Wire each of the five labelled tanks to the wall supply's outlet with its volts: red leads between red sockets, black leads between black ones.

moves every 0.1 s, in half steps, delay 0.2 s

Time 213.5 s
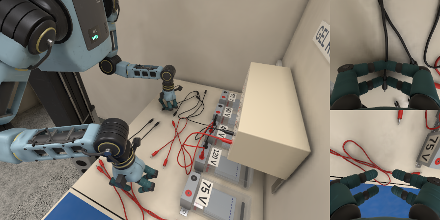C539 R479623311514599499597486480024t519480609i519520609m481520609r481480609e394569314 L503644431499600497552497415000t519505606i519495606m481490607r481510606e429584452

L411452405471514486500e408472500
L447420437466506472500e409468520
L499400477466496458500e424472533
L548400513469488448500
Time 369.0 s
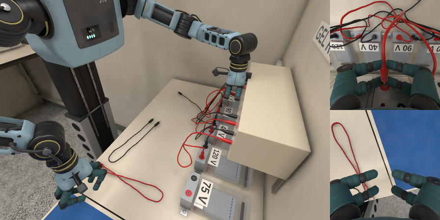C539 R443622307513599494430505429023t519480609i519520609m481520609r481480609e380519292 L570599389507600497543500590000t519507608i519493608m481488607r481511607e524542456

L498498503t500516501i500485501m500492502r500509502
L496496505t500516501r500509502
Lt500514502i500485502m500491503
Li500493501m500496501
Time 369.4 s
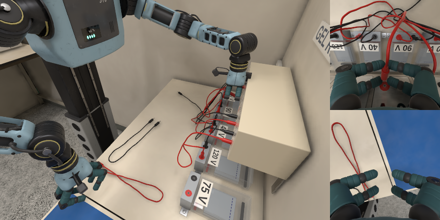C539 R443622307513599494430505429023t519480609i519520609m481520609r481480609e380519292 L570598389507600497543500590008t519513608i519489608m481485607r481514607e524542456

Lt500501500i500498500r500501500
Lt500499500
Li500501500
hold
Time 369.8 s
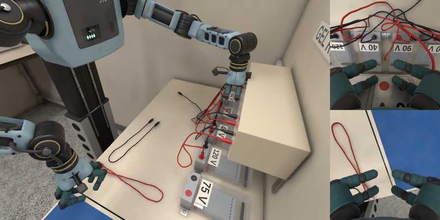C539 R443622307513599494430505429023t519480609i519520609m481520609r481480609e380519292 L570598390507600497543500590027t519522609i519478609m481479609r481521609e524542456

Lm500501500
Lt500499500i500501500r500499500
L496498502
hold
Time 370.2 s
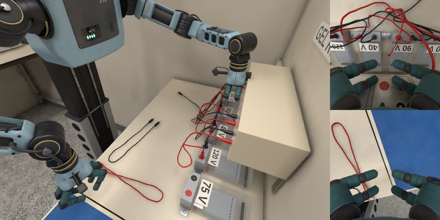C539 R443622307513599494430505429023t519480609i519520609m481520609r481480609e380519292 L570598390507600497543500590025t519521609i519479609m481479609r481521609e524542456

hold
L498498503
hold
hold
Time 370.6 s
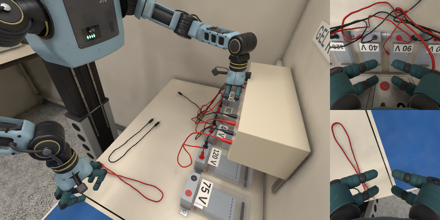C539 R443622307513599494430505429023t519480609i519520609m481520609r481480609e380519292 L570598390507600497543500590024t519520609i519480609m481480609r481520609e524542456

hold
L492500507
L486500509
L482500511e503498517
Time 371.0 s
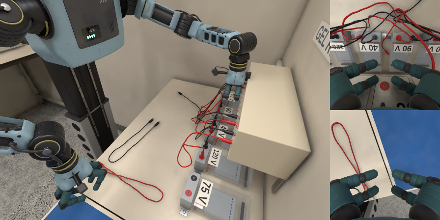C539 R443622307513599494430505429023t519480609i519520609m481520609r481480609e380519292 L570598390507600497543500590024t519520609i519480609m481480609r481520609e524542456

L482500511
hold
hold
L498500503
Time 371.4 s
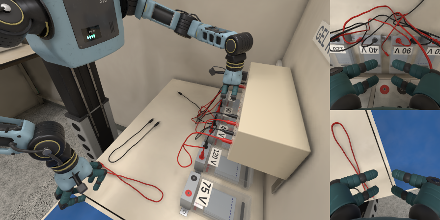C539 R443622307513599494430505429023t519480609i519520609m481520609r481480609e380519292 L567598391507600497543500590024t519520609i519480609m481480609r481520609e525542459

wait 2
L470498518
L444498533
L416500550
L406504560
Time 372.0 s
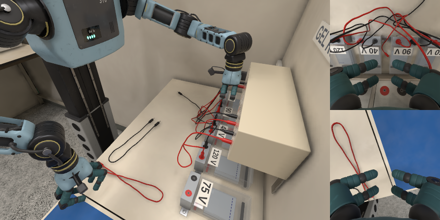C539 R443622307513599494430505429023t519480609i519520609m481520609r481480609e380519292 L566598392507600497543500590024t519520609i519480609m481480609r481520609e525543461

L405514569
L407526573
L416540574
L422552572
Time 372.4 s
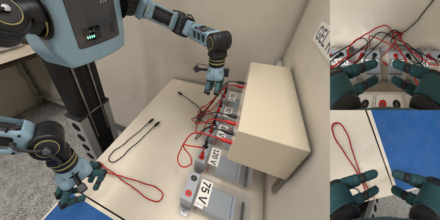C539 R443622307513599494430505429023t519480609i519520609m481520609r481480609e380519292 L551599400508600496543500590024t519520609i519480609m481480609r481520609e522545475

L437562565
L450564555
L468546536
hold
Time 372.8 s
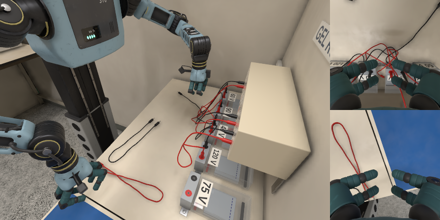C539 R443622307513599494430505429023t519480609i519520609m481520609r481480609e380519292 L538607412508600496543500590024t519520609i519480609m481480609r481520609e516546488

hold
hold
hold
L508518513488516496500
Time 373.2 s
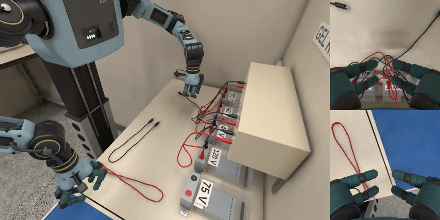C539 R443622307513599494430505429023t519480609i519520609m481520609r481480609e380519292 L534613416507600497543500590024t519520609i519480609m481480609r481520609e513547492

L517536525474532491500
L525548533464550481500
L528548536459558472500
L530548534459560465500
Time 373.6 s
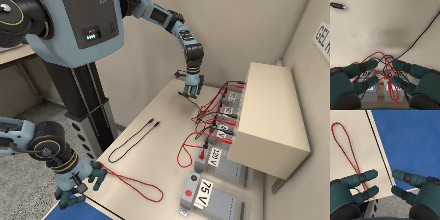C539 R443622307513599494430505429023t519480609i519520609m481520609r481480609e380519292 L535615417508599491549504587024t519520609i519480609m481480609r481520609e512546496

L529548531461560459500
L530548530468556456500
L529546529474548458500
L519532521482532470500
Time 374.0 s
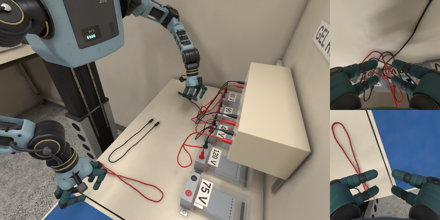C539 R443622307513599494430505429023t519480609i519520609m481520609r481480609e380519292 L540623422516593467574511567024t519520609i519480609m481480609r481520609e505541506

L511516513
hold
hold
hold
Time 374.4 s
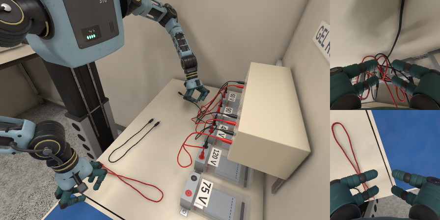C539 R443622307513599494430505429023t519480609i519520609m481520609r481480609e380519292 L544630426524583449590501545024t519520609i519480609m481480609r481520609e503539509

hold
hold
hold
L498500499
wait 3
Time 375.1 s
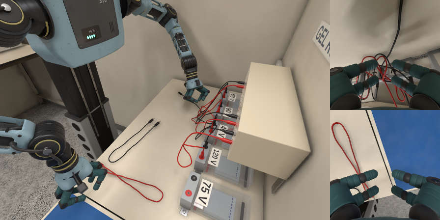C539 R443622307513599494430505429023t519480609i519520609m481520609r481480609e380519292 L545630426525582449590500544024t519520609i519480609m481480609r481520609e503540509

L503514492
L509530484
L514540478
L512540477
L509532482
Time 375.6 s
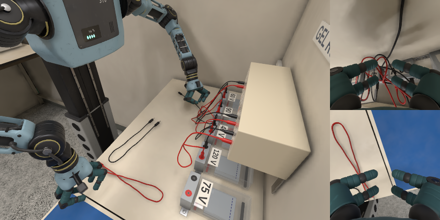C539 R443622307513599494430505429023t519480609i519520609m481520609r481480609e380519292 L545632424525582449590500544024t519520609i519480609m481480609r481520609e504542507

L505526486
L503514492
hold
hold
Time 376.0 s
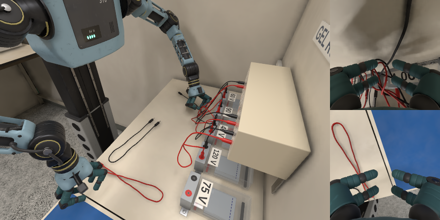C539 R443622307513599494430505429023t519480609i519520609m481520609r481480609e380519292 L547638421525582448590500544024t519520609i519480609m481480609r481520609e505547503

hold
Lt500495500i500505500m500505500r500495500
hold
Lt500495500i500505500m500505500r500495500
Lt500495500i500505500m500505500r500495500
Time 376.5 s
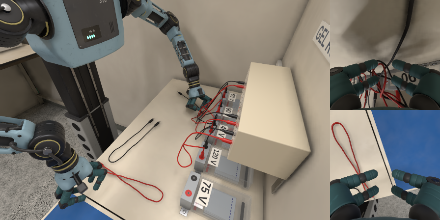C539 R443622307513599494430505429023t519480609i519520609m481520609r481480609e380519292 L548639420525582449590500544023t519519609i519480609m481481609r481520609e505548502

Lt500495500i500505500m500505500r500495500
Lt500495500i500505500m500505500r500495500
Lt500495500i500505500m500505500r500495500
Lt500495500i500505500m500505500r500495500
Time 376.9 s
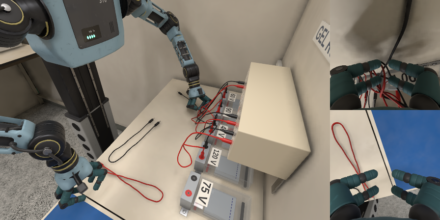C539 R443622307513599494430505429023t519480609i519520609m481520609r481480609e380519292 L548639420525582449590500544010t519513609i519486609m481487609r481513609e505548502

Lt500495500i500505500m500505500r500495500
Lt500495500i500505500m500505500r500495500
Lt500495500i500505500m500505500r500495500
Lt500494500i500505500m500505500r500495500
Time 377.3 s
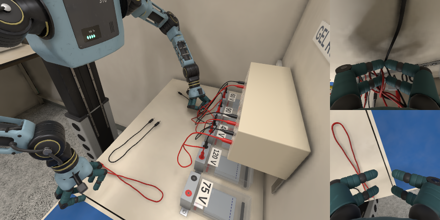C539 R443622307513599494430505429023t519480609i519520609m481520609r481480609e380519292 L548639420525582449590500544000t519507609i519492609m481492609r481508609e505548502

Lt500495499i500506499m500506499r500494499
Li500507498
Lt500495496i500506495m500506496r500495496
Lt500489490i500515487m500514487r500486487
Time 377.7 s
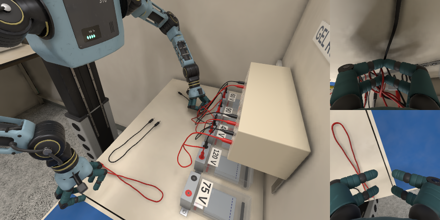C539 R443622307513599494430505429023t519480609i519520609m481520609r481480609e380519292 L548639420525582449590500544000t519504612i519492612m481494611r481506611e505548502

Lt500484484i500522476m500522476r500479477
Lt500481479i500526468m500525468r500475469
hold
hold
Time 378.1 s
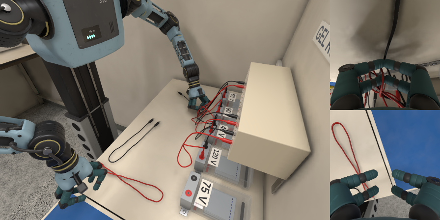C539 R443622307513599494430505429023t519480609i519520609m481520609r481480609e380519292 L548639420525582449590500544000t519503611i519493611m481495611r481505610e505548502

Lm500524470
L492488511
L480470530
L468444544500502500500
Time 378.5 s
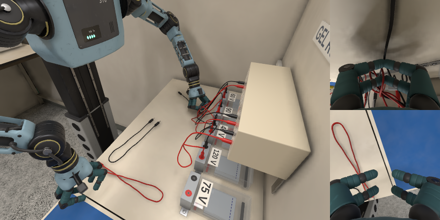C539 R443622307513599494430505429023t519480609i519520609m481520609r481480609e380519292 L548639420525582449590500544000t519503610i519494611m481496610r481504610e505548502

L464420546
L469400529502506501500
L476390509505508504500
L484386491508512506500
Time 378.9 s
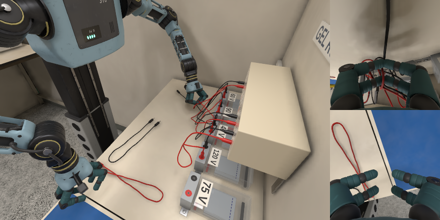C539 R443622307513599494430505429023t519480609i519520609m481520609r481480609e380519292 L545633425525582449590500544000t519503610i519494611m481496610r481504610e503540509

L489386477510518510500
L494384471511524508500
L496384468513528509500
L496384468516532509500
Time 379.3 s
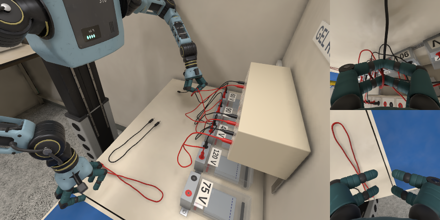C539 R443622307513599494430505429023t519480609i519520609m481520609r481480609e380519292 L541615427521584451592500540000t519503610i519494611m481496610r481504610e501529514

L496386468518536509500
L495388466521540505500
L494388468522542504500e547506453
L484392468524544501500e552502446
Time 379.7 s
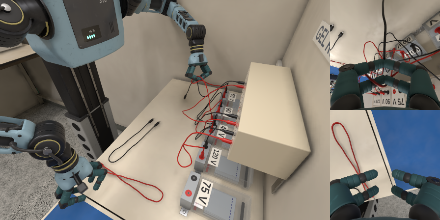C539 R443622307513599494430505429023t519480609i519520609m481520609r481480609e380519292 L540594421508590457598502522000t519503610i519494611m481496610r481504610e504527512

L471396469526546499500
L449416472528548496500
L425442474530548492500
L407478479532546491500
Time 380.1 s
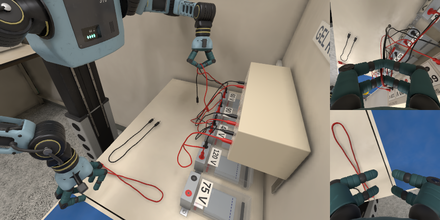C539 R443622307513599494430505429023t519480609i519520609m481520609r481480609e380519292 L538576416497595469600502498000t519503610i519494611m481496610r481504610e512528504

L397508481530544490500
L399528485527540490500
L405536487524534491500
L424530492518524493500
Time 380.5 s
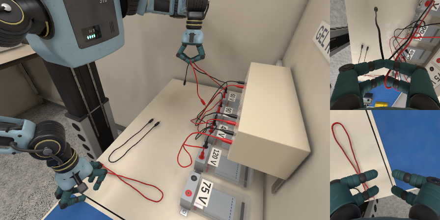C539 R443622307513599494430505429023t519480609i519520609m481520609r481480609e380519292 L525570412496599488596500471000t519503610i519494611m481496610r481504610e519529494

L454520496i500525469
hold
L496502502
hold
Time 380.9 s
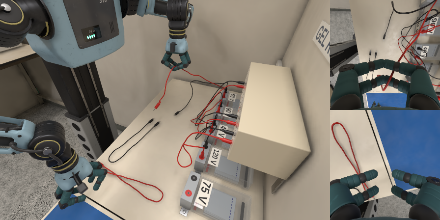C539 R443622307513599494430505429023t519480609i519520609m481520609r481480609e380519292 L511575410500600500590500456000t519502609i519494611m481496610r481504610e523533485

hold
hold
hold
hold
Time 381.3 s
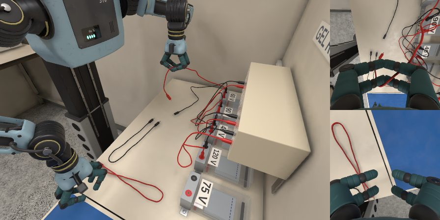C539 R443622307513599494430505429023t519480609i519520609m481520609r481480609e380519292 L511576411500600500590500456000t519502609i519494611m481496610r481504610e523533485

hold
hold
hold
hold
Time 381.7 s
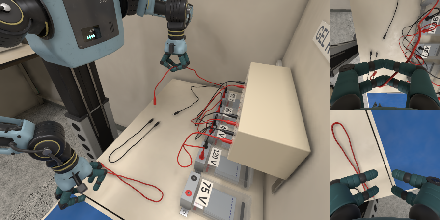C539 R443622307513599494430505429023t519480609i519520609m481520609r481480609e380519292 L511576410500600500590500456000t519502609i519494611m481496610r481504610e523533485

hold
hold
hold
hold
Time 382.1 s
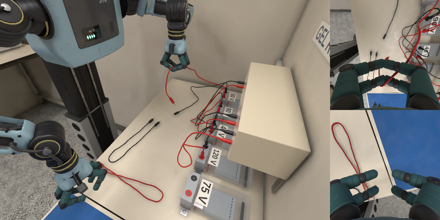C539 R443622307513599494430505429023t519480609i519520609m481520609r481480609e380519292 L511576410500600500590500456000t519502609i519494611m481496610r481504610e523533485

hold
hold
hold
hold
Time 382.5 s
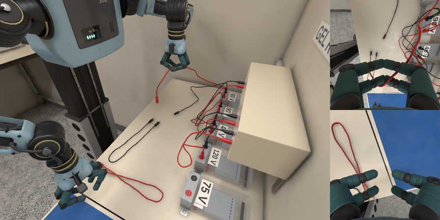C539 R443622307513599494430505429023t519480609i519520609m481520609r481480609e380519292 L511576410500600500590500456000t519502609i519494611m481496610r481504610e523533485

hold
hold
hold
hold
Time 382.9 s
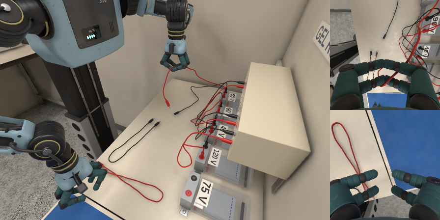C539 R443622307513599494430505429023t519480609i519520609m481520609r481480609e380519292 L511576410500600500590500456000t519502609i519494611m481496610r481504610e523533485

hold
hold
hold
hold
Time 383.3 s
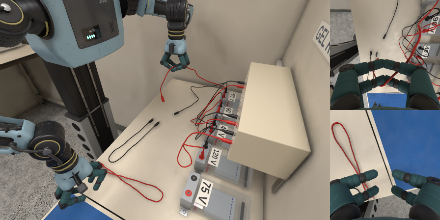C539 R443622307513599494430505429023t519480609i519520609m481520609r481480609e380519292 L511576410500600500590500456000t519502609i519494611m481496610r481504610e523533485

hold
hold
hold
hold
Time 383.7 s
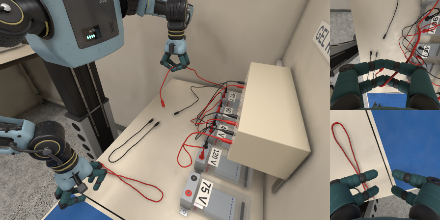C539 R443622307513599494430505429023t519480609i519520609m481520609r481480609e380519292 L511576410500600500590500456000t519502609i519494611m481496610r481504610e523533485

hold
hold
hold
hold
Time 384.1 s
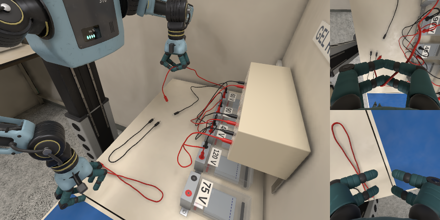C539 R443622307513599494430505429023t519480609i519520609m481520609r481480609e380519292 L511576410500600500590500456000t519502609i519494611m481496610r481504610e523533485

hold
hold
hold
hold
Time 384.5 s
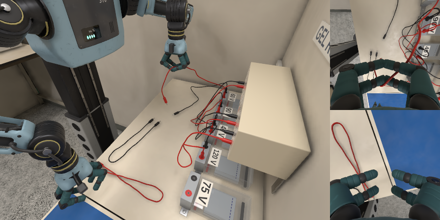C539 R443622307513599494430505429023t519480609i519520609m481520609r481480609e380519292 L511576410500600500590500456000t519502609i519494611m481496610r481504610e523533485

hold
hold
hold
hold
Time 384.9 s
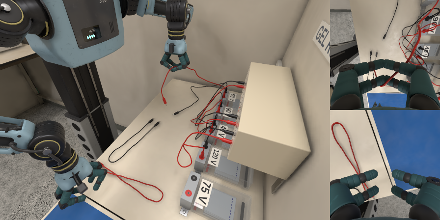C539 R443622307513599494430505429023t519480609i519520609m481520609r481480609e380519292 L511576410500600500590500456000t519502609i519494611m481496610r481504610e523533485

hold
L503504480
L506508458
L510514435
